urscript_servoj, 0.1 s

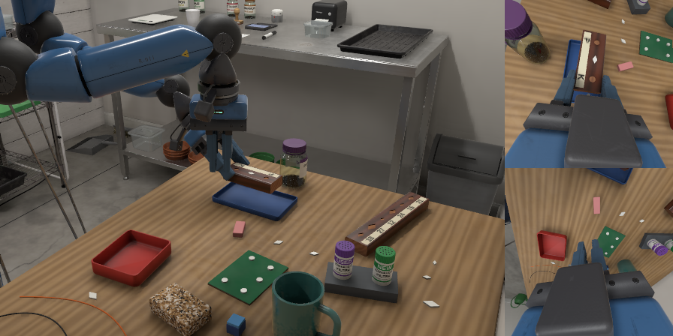R joints -18 13 89 1 -103 -73, 494 -73 175, -1 2 -100, 100 4 -1, 14. L joints -6 -8 83 33 -33 -44, 505 106 77, 65 -37 -66, -49 -87 1, 49. Torso joints 845. Base. Camera 593 -867 561, -5 89 -44, 100 5 1
servoj([-0.3216, 0.2352, 1.5564, 0.0187, -1.7962, -1.2810]) # right
rq_move(218) # right
servoj([-0.1008, -0.1445, 1.4509, 0.5739, -0.5831, -0.7704]) # left
rq_move(122) # left
set_torso([0.845])
set_base([0.000, 0.000, 0.0000])

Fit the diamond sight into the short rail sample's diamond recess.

servoj([-0.0949, -0.1363, 1.4017, 0.5613, -0.5293, -0.7476]) # left
rq_move(148) # left
set_base([0.000, 0.000, -0.0002])
